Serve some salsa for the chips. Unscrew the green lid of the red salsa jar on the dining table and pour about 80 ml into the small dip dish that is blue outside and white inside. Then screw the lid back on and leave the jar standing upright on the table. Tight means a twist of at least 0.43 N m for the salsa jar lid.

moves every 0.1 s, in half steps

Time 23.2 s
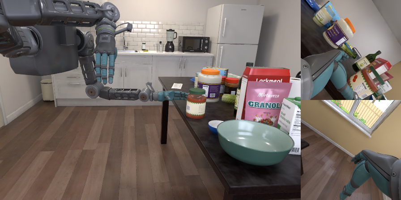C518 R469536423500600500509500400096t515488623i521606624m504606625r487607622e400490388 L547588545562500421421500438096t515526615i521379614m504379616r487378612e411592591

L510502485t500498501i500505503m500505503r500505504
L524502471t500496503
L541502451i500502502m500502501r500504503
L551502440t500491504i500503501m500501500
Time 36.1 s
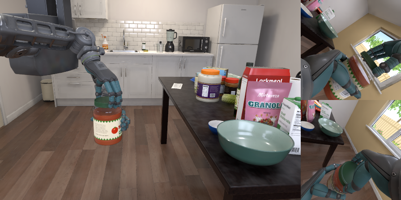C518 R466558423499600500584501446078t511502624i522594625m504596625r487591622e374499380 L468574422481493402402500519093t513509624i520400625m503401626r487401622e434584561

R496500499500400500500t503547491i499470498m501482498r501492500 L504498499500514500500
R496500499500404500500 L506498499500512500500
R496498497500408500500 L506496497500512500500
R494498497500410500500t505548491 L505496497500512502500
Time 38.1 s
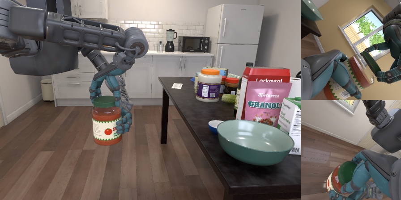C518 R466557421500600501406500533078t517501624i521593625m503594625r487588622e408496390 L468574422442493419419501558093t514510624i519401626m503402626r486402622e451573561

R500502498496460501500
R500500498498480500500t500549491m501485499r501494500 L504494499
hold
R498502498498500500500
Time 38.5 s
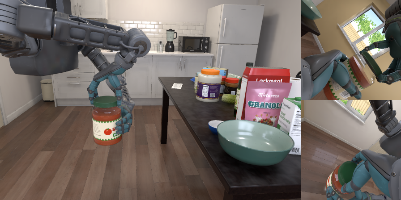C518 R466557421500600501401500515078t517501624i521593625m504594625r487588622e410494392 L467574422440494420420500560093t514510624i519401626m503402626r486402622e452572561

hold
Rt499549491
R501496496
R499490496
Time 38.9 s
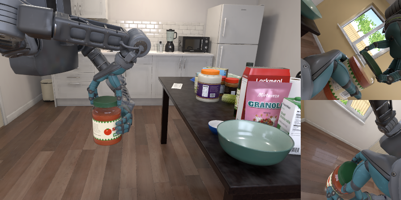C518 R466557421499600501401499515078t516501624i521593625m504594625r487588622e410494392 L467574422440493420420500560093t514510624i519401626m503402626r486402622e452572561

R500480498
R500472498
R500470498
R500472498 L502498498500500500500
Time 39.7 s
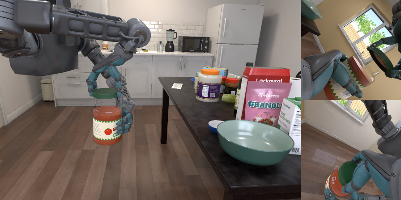C518 R465550421500600500401500516078t515501624i521593625m504594625r487589622e409492392 L468574421440493420420500560093t517509624i519400625m503402626r486402622e452572560

hold
Le508492501
Lt501454501e514486502
Le518484503
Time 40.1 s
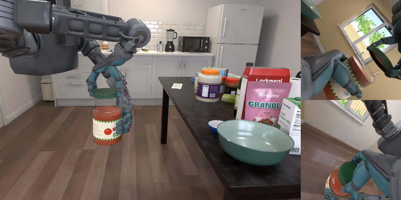C518 R465550421500600500401500516078t515501624i521593625m504594625r487589622e409492392 L468574421440493420420500560093t516509624i519400625m502401626r486402622e454571561

Le518484503
Le520484503
Le520482503
Lt501455501i501519503m503522499e518482501
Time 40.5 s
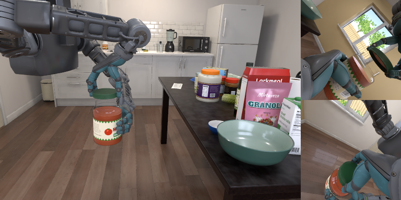C518 R465550421500600500401500516078t515501624i521593625m504594625r487589622e409492392 L468574421440494420420500560093t514509624i519401625m502401626r486401622e457568561

Le516480500
Le516480500
Le518480501
L504496501e518480501
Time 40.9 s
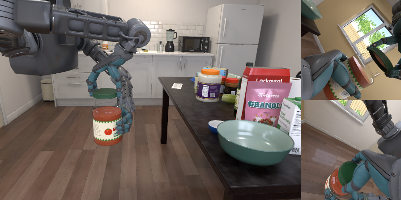C518 R465550421500600500401500516078t515501624i521593625m504594625r487589622e409492392 L468574421440494420420500560093t513509624i520400626m503401626r486401622e460564561

Le518478499
Le518476499
Lt505455502r501511502e521474497
Le521472495
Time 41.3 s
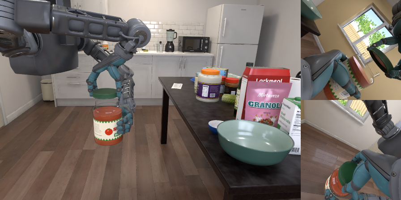C518 R465550421500600500401500516078t515501624i521593625m504594625r487589622e409492392 L468574422440494420420500560093t512509624i520400626m503401626r486401622e464560561

L502496498500498500500e521468493
Le523462491
Le524458487
L512496504500498502500e521464495
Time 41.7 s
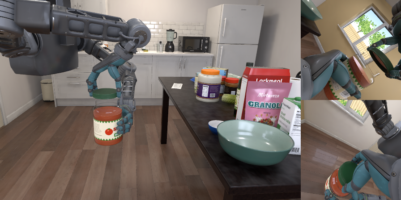C518 R465550421500600500401500516078t515501624i521593625m504594625r487589622e409492392 L468574421440494420420500560093t513509624i520400626m503401626r486401623e468552559

L530496516500494502500
L556496532500490500500
L578496547500486500500t505454502r501509501
L591494553500482500500
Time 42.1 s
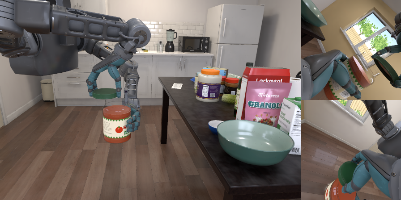C518 R465550421500600500401500516078t515501624i521593625m504594625r487589622e409492392 L477574427445494416416500555093t513509624i520401626m503401626r486401623e471550564

L595496556500480500500
L593498555500480500500
L595498558498480500500e506496541
L597496556498478502500e505496537
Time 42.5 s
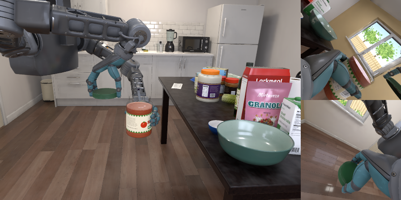C518 R465550421500600500401500516078t515501624i521593625m504594625r487589622e409492392 L497574438458493410410500543093t514509624i520400626m503401626r487401623e472550573

L595496556500478500500
L593496554500476500500
L593496555500476500500
L595496556498476500500
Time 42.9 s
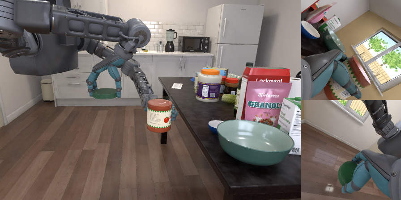C518 R465550421500600500401500516078t515501624i521593625m504594625r487589622e409492392 L516574449473493404404500527093t514509624i520400626m503401626r487401623e472551580

L595496556500474500500
L595496554500472498500e496506514
L593496554503472496500
L593492554505472493500
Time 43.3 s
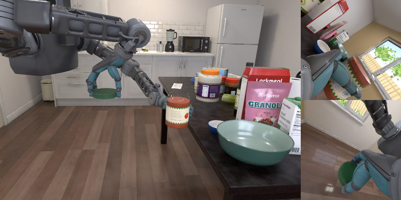C518 R465550421500600500401500516078t515501624i521593625m504594625r487589622e409492392 L536574461491494401400501509093t514509624i520400626m503401626r487401623e472552583

L593490554507470493500
L593490554507468491500
L593488554510466489500
L591488553514464488500e494510487
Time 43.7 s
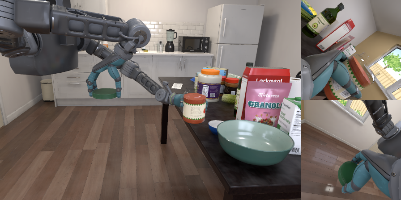C518 R465550421500600500401500516078t515501624i521593625m504594625r487589622e409492392 L555573472512499401401507488093t514509624i520400626m503401626r487401623e470555583

L588488551516462488500e498504484
L578486547518460488500e503498480
L569486540520458489500
L556486532522458489500
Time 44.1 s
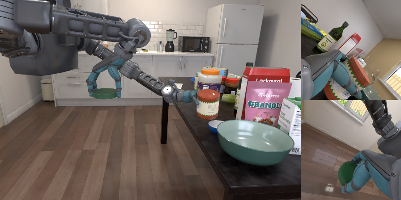C518 R465550421500600500401500516078t515501624i521593625m504594625r487589622e409492392 L572572482539509408409518463093t514509624i520400626m503401626r487401623e470555579

L547488527525460491500
L534488519525462491500
L525488512527462494500t502448500i500528502m501518498r501503500
L518494501529470494500
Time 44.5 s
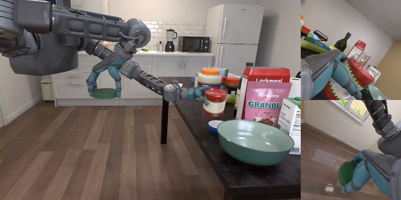C518 R465550421500600500401500516078t515501624i521593625m504594625r487589622e409492392 L580571487563521425423530444093t514509624i520401626m503401626r487401623e470554573

L519502495529484496500
L517510492527496496500
L511514491523500497500
L505512493514502498500
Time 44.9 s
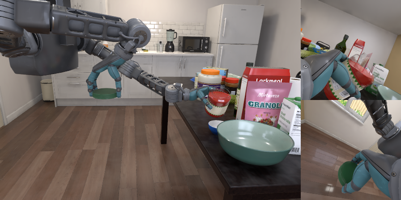C518 R465550421500600500401500516078t515501624i521593625m504594625r487589622e409492392 L583574487569532435428543445093t512509624i520401626m503401626r487400622e470552566

hold
L502496498502500498500
hold
hold
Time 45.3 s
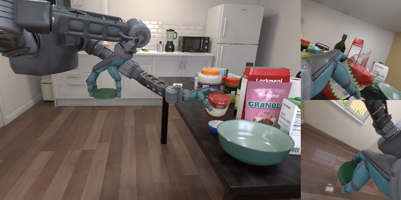C518 R465550421500600500401500516078t515501624i521593625m504594625r487589622e409492392 L584575486569533436428545447093t512509624i520401626m503401626r487400622e470551565

hold
hold
hold
hold
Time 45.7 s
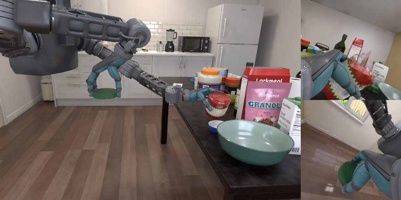C518 R465550421500600500401500516078t515501624i521593625m504594625r487589622e409492392 L584575486569533436428545447093t512509624i520401626m503401626r487400622e470551565

hold
hold
hold
hold
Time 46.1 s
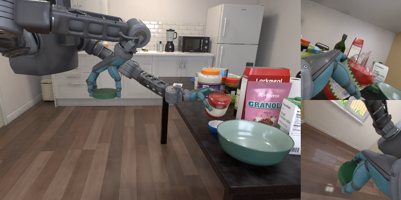C518 R465550421500600500401500516078t515501624i521593625m504594625r487589622e409492392 L583575486569533435428545447093t512509624i520401626m503401626r487400622e470551565

Rt502549491i498471498m502484499r502494500 L505500493514498502500
L506504485526498502500
L506508487532498500500
L505512497531498498500
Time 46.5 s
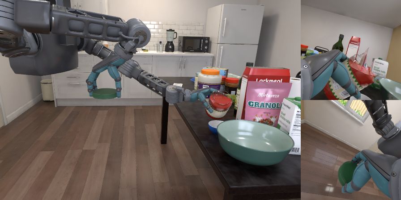C518 R465550420500600500401500516078t515501624i521593625m505594625r488589622e409492392 L584577484569542441428551453093t512509624i520401626m503401626r487400622e470550562

L501512504529500498500
L501508504525500497500
L502502500521500497500
L502500498518500499500
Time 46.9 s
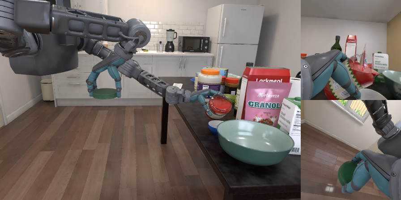C518 R465550421500600500401500516078t515501624i521593625m505594625r488589622e409492392 L584580485570551450429560462093t513509624i520401626m503401626r487400622e470549561

L502498498514500498500e504492501
L502498500510500499500
L504496501506500499500
L502496500
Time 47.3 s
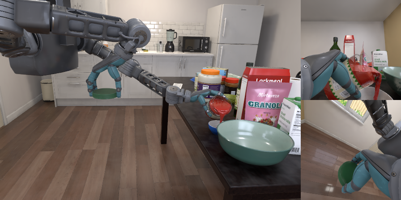C518 R465550421500600500401500516078t515501624i521593625m505594625r488589622e409492392 L584580485570554454430563467093t513509624i520401626m503401626r487400622e471548561

hold
hold
hold
hold
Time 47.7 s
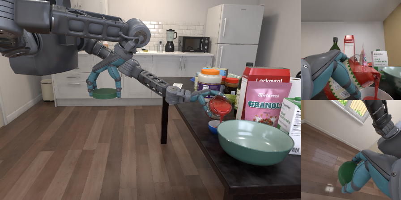C518 R465550421500600500401500516078t515501624i521593625m505594625r488589622e409492392 L584580485570554454430563467093t513509624i520401626m503401626r487400622e471548561

hold
Rt503549491m500484499 L504496501
hold
hold
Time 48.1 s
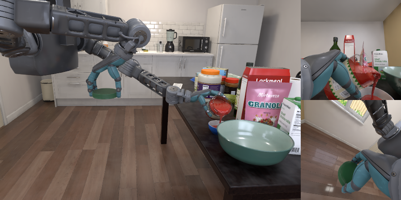C518 R465550421500600500401500516078t515501624i521594625m504594625r488589622e409492392 L585580485570554454430563467093t513509624i520401626m503401626r487400622e471548560

hold
hold
hold
L502488500480500501500
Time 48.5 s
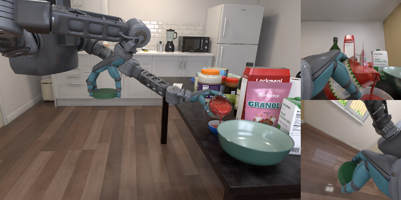C518 R465550421500600500401500516078t516501624i521594625m504594625r488589622e409492392 L585580485570554454430563467093t513509624i520401626m503401626r487400622e471548560

L502480498459500504500
L502474498453500504500
L501470496461500503500
L501474496476500501500
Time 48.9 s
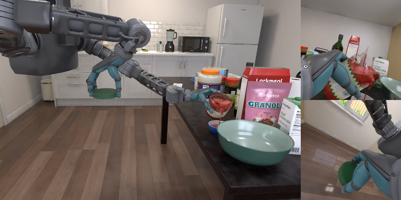C518 R465550421500600500401500516078t516501624i521594625m504594625r488589622e409492392 L584576484569541441428550451093t513509624i520401626m503401626r487400622e470550562

L503480496486500502500
L503488496492500501500
L503488496494500499500
L500490498494500499500
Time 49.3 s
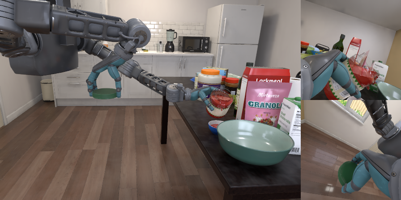C518 R465550421500600500401500516078t516501624i521594625m504594625r488589622e409492392 L584573483569537438428545447093t513509624i520401626m503401626r487400622e470550562

L502488500
L502492500498500500500
hold
hold
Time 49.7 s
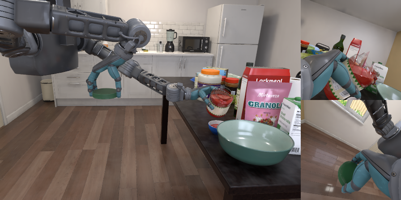C518 R465550421500600500401500516078t516501624i521594625m504594625r488589622e409492392 L585572484569535437428544446093t513509624i520401626m503401626r487400622e470550562

hold
hold
hold
hold
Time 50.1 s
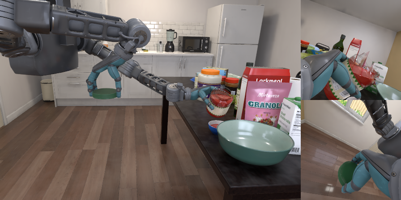C518 R465550421500600500401500516078t516501624i521594625m504594625r488589622e409492392 L584572483569535437428544446093t513509624i520401626m503401626r487400622e470550562

hold
hold
hold
L501488504494500501500e507496511
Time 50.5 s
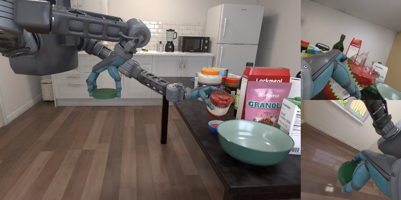C518 R465550421500600500401500516078t516501624i521594625m504594625r488589622e409492392 L584572483569535437428544446093t513509624i520401626m503401626r487400622e470550562

L499482508488500502500e507500519
L494484511480500501500e503508525
L487494508473502502500e497516524
L481502503471514504500e497518534
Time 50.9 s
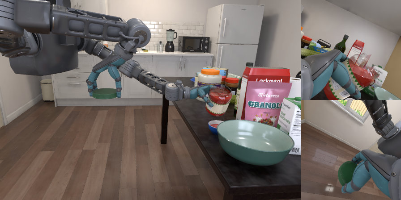C518 R465550421500600500401500516078t516501624i521594625m504594625r488589622e409492392 L583570485568528432427536441093t512509624i520401626m503401626r487400622e471551566

L482500496471528504500e500512540
L481502491473536504500e500510542
L472502484475538507500e501510538
L457504474477540509500e497514534
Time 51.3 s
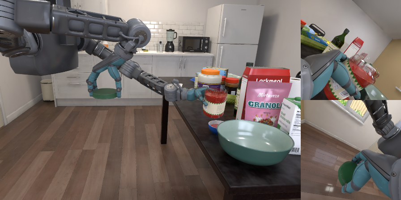C518 R465550421500600500401500516078t516501624i521594625m504594625r488589622e409492392 L578571483550516415414523453093t512509624i520401626m503401626r487400622e470554574

L448504466477540509500e494514529
L437506461479540509500e492514525
L426504455480540511500e497508524
Rt501548491m502484499 L416506450482540512500e501500522
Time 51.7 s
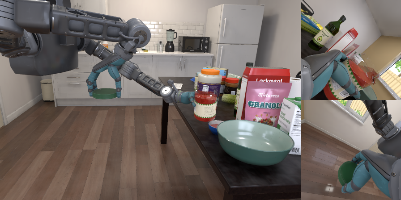C518 R465550421500600500401500516078t516501624i521594625m504594625r488589622e409492392 L564572475524505403403511477093t511509624i520401626m503401626r487400622e469556579

L412504447484538512500e506490517
L412504447486534512500e510486512
L410500447488532510500e511484508
L409500445491530509500
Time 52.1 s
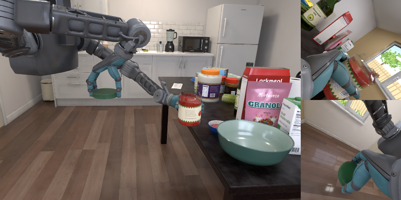C518 R465550421500600500401500516078t515501624i521593625m505594625r488589622e409492392 L544574464500497400400502500093t511508624i520401626m503401626r487399622e470554582

L409498447493530507500
L409498447497528506500
L409496447498528502500
L407496445500526500500
